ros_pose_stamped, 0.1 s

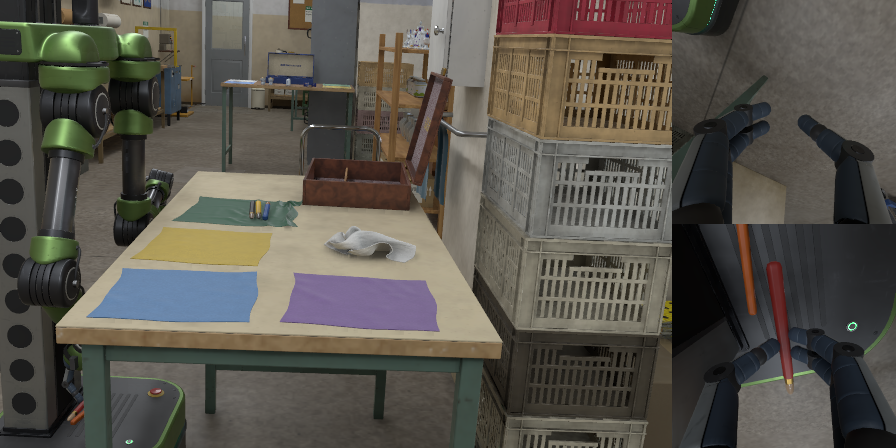R 24 -92 352, 4 0 -100, 99 -13 4, 10, tips 0 -13 144, 12 13 146, -12 14 146. L 61 582 582, 12 -3 -99, -52 85 -9, 30, tips 0 24 146, 12 -23 147, -12 -23 147. Base. Camera 666 -1804 1286, -1 97 -25, 100 2 5
right_pose: {position: {x: 0.0243, y: -0.0915, z: 0.3522}, orientation: {x: 0.753, y: 0.658, z: 0.015, w: 0.012}}
right_gripper: {position: 0.0096}
right_thumb: {thumb_x: 0.0000, thumb_y: -0.0130, thumb_z: 0.1440}
right_index: {index_x: 0.0115, index_y: 0.0134, index_z: 0.1457}
right_middle: {middle_x: -0.0115, middle_y: 0.0141, middle_z: 0.1455}
left_pose: {position: {x: 0.0613, y: 0.5816, z: 0.5823}, orientation: {x: -0.272, y: 0.960, z: -0.031, w: 0.054}}
left_gripper: {position: 0.0300}
left_thumb: {thumb_x: 0.0000, thumb_y: 0.0242, thumb_z: 0.1456}
left_index: {index_x: 0.0115, index_y: -0.0227, index_z: 0.1466}
left_middle: {middle_x: -0.0115, middle_y: -0.0232, middle_z: 0.1468}
base: {forward: 0.0000, left: 0.0000, turn_left: 0.000}

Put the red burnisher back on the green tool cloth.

right_pose: {position: {x: 0.0314, y: -0.0768, z: 0.3811}, orientation: {x: 0.756, y: 0.655, z: 0.020, w: 0.014}}
right_gripper: {position: 0.0000}
right_thumb: {thumb_x: 0.0000, thumb_y: -0.0073, thumb_z: 0.1420}
right_index: {index_x: 0.0115, index_y: 0.0069, index_z: 0.1430}
right_middle: {middle_x: -0.0115, middle_y: 0.0091, middle_z: 0.1436}
left_gripper: {position: 0.0302}
left_thumb: {thumb_x: 0.0000, thumb_y: 0.0244, thumb_z: 0.1456}
left_index: {index_x: 0.0115, index_y: -0.0226, index_z: 0.1466}
left_middle: {middle_x: -0.0115, middle_y: -0.0233, middle_z: 0.1468}
base: {forward: 0.0001, left: 0.0001, turn_left: 0.000}
